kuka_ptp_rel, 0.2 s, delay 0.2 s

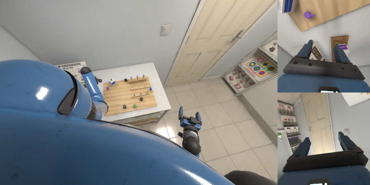R joints -3 -42 143 -1 -30 1, 392 -203 314, 94 3 -34, -4 100 0, 94. L joints 52 18 85 -6 -97 41, 364 617 147, -1 15 -99, -100 -7 0, 71. Torso joints 800. Base. Camera 91 26 908, 44 19 -88, 40 -92 0

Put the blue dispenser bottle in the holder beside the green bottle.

R: PTP_REL {A1 0.03, A2 -0.03, A3 0.01, A4 0.05, A5 0.03, A6 -0.05}
L: PTP_REL {A1 -5.47, A2 0.34, A3 -1.70, A4 -1.23, A5 4.31, A6 -1.26}
